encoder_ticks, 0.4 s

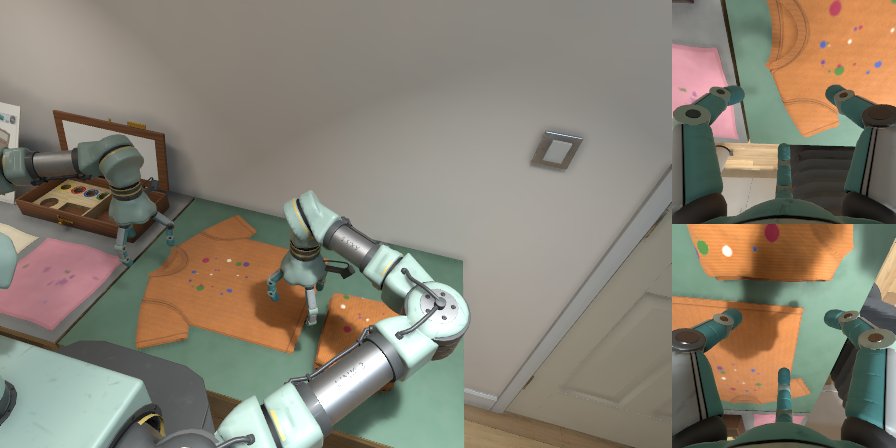R joints 101 46 -91 111 -118 114 52, 458 -216 145, -1 0 -100, -91 42 1, 101, tips 0 -60 147, 50 29 147, -50 29 147. L joints 100 40 -90 102 -120 116 -34, 494 196 149, 0 0 -100, 54 -84 0, 100, tips 0 59 147, 50 -29 147, -50 -29 147. Torso joints 262. Base. Camera -70 -363 819, 76 13 -63, 25 -96 10
3202,2566,1009,3310,708,3350,2643,101,0,-60,147,50,29,147,-50,29,147,3189,2501,1022,3206,686,3369,1664,100,0,59,147,50,-29,147,-50,-29,147,262,0,0,2048

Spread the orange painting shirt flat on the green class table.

3164,2546,971,3296,697,3275,2449,86,0,-52,147,43,25,147,-43,25,147,3121,2508,1032,3228,647,3336,1810,86,0,52,147,43,-25,147,-43,-25,147,262,0,0,2048
